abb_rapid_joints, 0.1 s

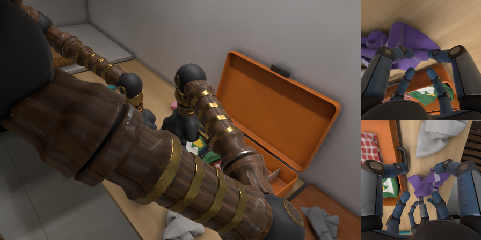R joints 46 54 -99 118 54 -99 -62, 524 -87 208, 0 0 -100, -70 72 0, 89, tips 0 -54 179, 54 0 179, 0 54 179, -54 0 179. L joints 55 58 -120 115 42 -74 -3, 515 123 86, 13 -8 -99, -21 97 -11, 50, tips 0 35 179, 35 0 179, 0 -34 179, -34 0 179. Torso joints 499. Base. Camera 69 -548 850, 54 58 -61, 77 -63 8
T_ROB_R: MoveAbsJ [45.7,53.9,-98.9,118.0,53.6,-99.4,-62.3], vmax, fine, tool0;
T_ROB_R: g_MoveTo 89.3;
T_ROB_R: Set_thumb [0.0,-54.5,179.0];
T_ROB_R: Set_index [54.2,0.1,179.1];
T_ROB_R: Set_middle [0.2,54.4,179.0];
T_ROB_R: Set_ring [-54.2,-0.3,179.0];
T_ROB_L: MoveAbsJ [54.5,58.2,-120.0,114.5,42.4,-73.6,-3.5], vmax, fine, tool0;
T_ROB_L: g_MoveTo 49.6;
T_ROB_L: Set_thumb [0.0,34.7,178.9];
T_ROB_L: Set_index [34.6,0.0,178.9];
T_ROB_L: Set_middle [-0.1,-34.5,179.0];
T_ROB_L: Set_ring [-34.4,-0.4,179.1];
Set_torso [499.4];
Set_base [0.0,0.0,0.0];

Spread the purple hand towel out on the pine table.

T_ROB_R: g_MoveTo 89.5;
T_ROB_R: Set_thumb [0.0,-54.6,179.0];
T_ROB_R: Set_index [54.4,0.1,179.0];
T_ROB_R: Set_middle [0.3,54.4,179.0];
T_ROB_R: Set_ring [-54.3,-0.3,178.9];
T_ROB_L: MoveAbsJ [54.2,58.4,-121.0,113.1,41.4,-70.8,-6.3], vmax, fine, tool0;
T_ROB_L: g_MoveTo 49.4;
T_ROB_L: Set_thumb [0.0,35.0,179.0];
T_ROB_L: Set_index [33.9,0.0,178.2];
T_ROB_L: Set_middle [-0.1,-34.4,179.1];
T_ROB_L: Set_ring [-34.3,-0.3,179.2];
Set_base [-0.1,0.2,0.0];
